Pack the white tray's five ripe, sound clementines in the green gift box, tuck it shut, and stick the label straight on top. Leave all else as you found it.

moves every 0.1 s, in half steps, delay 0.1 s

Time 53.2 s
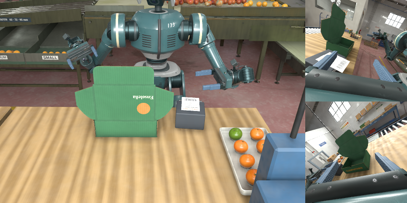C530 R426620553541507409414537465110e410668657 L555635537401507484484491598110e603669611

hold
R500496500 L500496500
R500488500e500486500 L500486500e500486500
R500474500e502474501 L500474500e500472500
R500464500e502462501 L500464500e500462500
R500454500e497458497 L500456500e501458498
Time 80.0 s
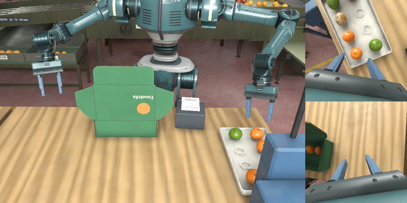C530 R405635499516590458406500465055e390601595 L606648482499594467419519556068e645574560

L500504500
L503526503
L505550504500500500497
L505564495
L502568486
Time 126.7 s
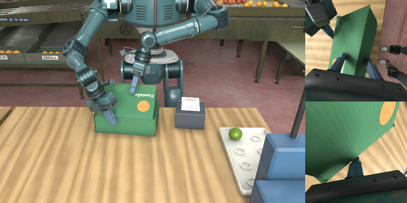C530 R467658483542591496582460459000e415610555 L483638515472593477508526596059e569569547

L500508494479500502500
L500508494481502503500
hold
L501502498496500499500
hold
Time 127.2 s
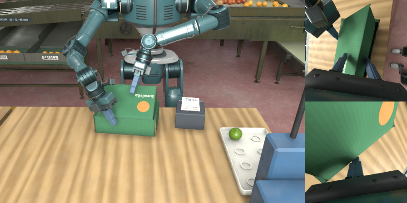C530 R467658483542591496582460459000e415610555 L483639514470588464508540591054e570569547

hold
hold
hold
R501502498
hold
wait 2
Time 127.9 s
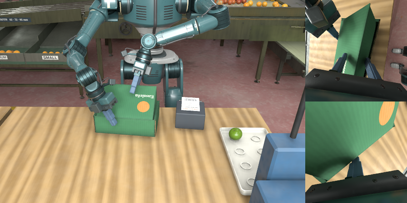C530 R467658483542591496582460459000e415610555 L483639514471588463508540591054e569569547

L501510498494500500500
L500516500487502501500
L501518502487502502500
L501516504489500503504
L500516506491500502500
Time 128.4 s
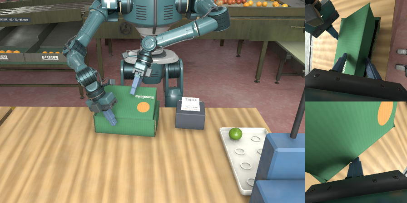C530 R467658483542591496582460459000e415610555 L483642515469585456508548587058e570571547

L500516506494500500510
L501514511502500499500
L501510513509500498513
L499512516511500499500
L499514516511500499507
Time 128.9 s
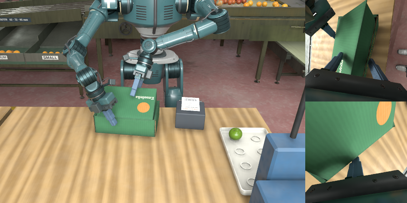C530 R467658483542591496582460459000e415610555 L484645517470585458508547588081e570573548

L501520517511500499500
L501524517511500499500
L500528515511500499500
L499528512511500499500
L500526508508502500500
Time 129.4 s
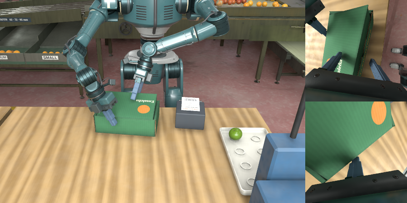C530 R467658483542591496582460459000e415610555 L484650521471589464508540591085e570575548

L500524506506502500500
L499524502506500500500
L499522502506500500500
L499514502
hold
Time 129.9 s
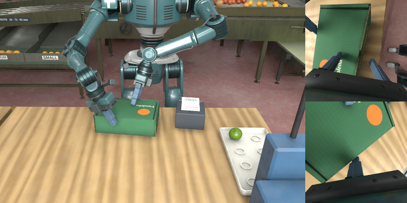C530 R467658483542591496582460459000e415610555 L484655521471590469509535593085e569579548

hold
R494482486500502500500 L500486506509492507500
R486458475 L499464512515484513500
R485430485500504500500 L499442512518480518500
R485418502502510501500 L500438515517476519462
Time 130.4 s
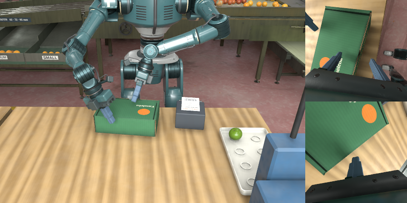C530 R465652480542591496582460458000e416607553 L484650523467590472500529596084e571578548

R487430515502520501500 L506444514519476522500
R489454524504528501500 L513456512519476522500
R492472527504532501500 L522472510519476520500e550498514
R492478527503534503500 L528486510519474522500
R492480527503534503500 L533492507519474522500
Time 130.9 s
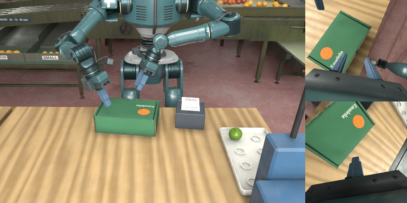C530 R462637486538592487568463437000e406605557 L488638527453586479470507595046e586577552

R494478527504534501500 L535494508519476522500
R492478527504532501500 L533496507519476520500
R493480525501530502500 L533496507517476519500
R494486521501526502500e492504514 L533496507517476521500
R496488513502518501500 L536494506519476522500
